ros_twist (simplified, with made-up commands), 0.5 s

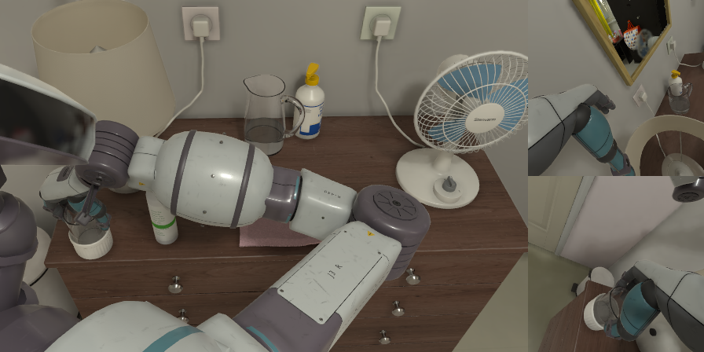R 414 235 89, 17 3 -99, -17 98 0, 58, tips 22 19 153, 30 98 155, 6 95 154. L 696 368 449, 0 0 -100, -100 0 0, 119, tips 22 14 152, 30 -130 154, 6 -130 154. Camera 60 -340 818, 62 32 -72, 48 -88 3

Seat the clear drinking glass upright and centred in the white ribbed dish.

right_twist: {linear: {x: 0.001, y: 0.000, z: -0.012}, angular: {x: 0.00, y: 0.00, z: 0.00}}
right_gripper: {position: 0.043}
right_thumb: {thumb_x: -0.003, thumb_y: -0.032, thumb_z: 0.010}
right_index: {index_x: 0.001, index_y: 0.021, index_z: 0.006}
right_middle: {middle_x: -0.001, middle_y: 0.010, middle_z: 0.004}
left_twist: {linear: {x: 0.000, y: 0.000, z: 0.000}, angular: {x: 0.00, y: 0.00, z: 0.00}}
left_gripper: {position: 0.119}
left_thumb: {thumb_x: 0.000, thumb_y: 0.000, thumb_z: 0.000}
left_index: {index_x: 0.000, index_y: 0.000, index_z: 0.000}
left_middle: {middle_x: 0.000, middle_y: 0.000, middle_z: 0.000}
